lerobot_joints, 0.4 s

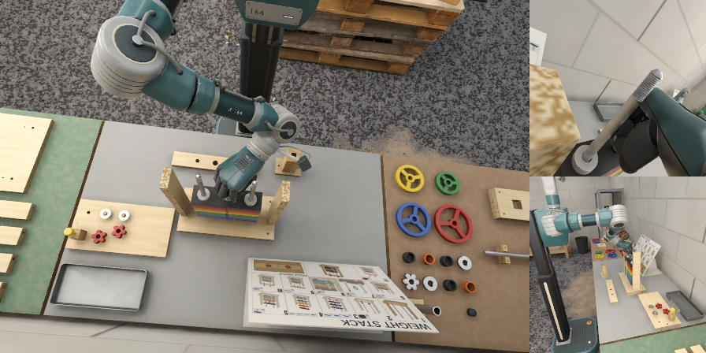R joints 96 10 -122 109 45 -107 148, 533 -30 242, 37 -20 -90, 67 -62 42, 0, tips 21 44 81, 18 41 122, 6 43 74, -10 40 66, -22 39 60. Torso joints 757. Base. Camera 719 -2 933, -35 7 -93, -8 99 10
{"j1.pos": 96.2, "j2.pos": 10.5, "j3.pos": -122.4, "j4.pos": 109.2, "j5.pos": 45.1, "j6.pos": -106.9, "j7.pos": 147.6, "grip.pos": 0, "thumb_x.pos": 20.8, "thumb_y.pos": 43.9, "thumb_z.pos": 80.5, "index_x.pos": 18.4, "index_y.pos": 41.0, "index_z.pos": 121.9, "middle_x.pos": 5.8, "middle_y.pos": 43.3, "middle_z.pos": 74.4, "ring_x.pos": -9.9, "ring_y.pos": 40.4, "ring_z.pos": 66.4, "little_x.pos": -22.3, "little_y.pos": 38.8, "little_z.pos": 60.0, "t1.pos": 757.3, "forward.pos": 0.0, "left.pos": 0.0, "turn_left.pos": 0.0}

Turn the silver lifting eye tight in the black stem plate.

{"j1.pos": 95.8, "j2.pos": 12.6, "j3.pos": -123.0, "j4.pos": 115.4, "j5.pos": 44.7, "j6.pos": -110.4, "j7.pos": 151.0, "grip.pos": 0, "thumb_x.pos": 20.7, "thumb_y.pos": 44.2, "thumb_z.pos": 80.6, "index_x.pos": 17.3, "index_y.pos": 47.6, "index_z.pos": 124.5, "middle_x.pos": 5.8, "middle_y.pos": 43.3, "middle_z.pos": 74.3, "ring_x.pos": -9.6, "ring_y.pos": 40.0, "ring_z.pos": 67.0, "little_x.pos": -22.4, "little_y.pos": 39.0, "little_z.pos": 60.3, "t1.pos": 758.1, "forward.pos": 0.2, "left.pos": -0.3, "turn_left.pos": -0.2}
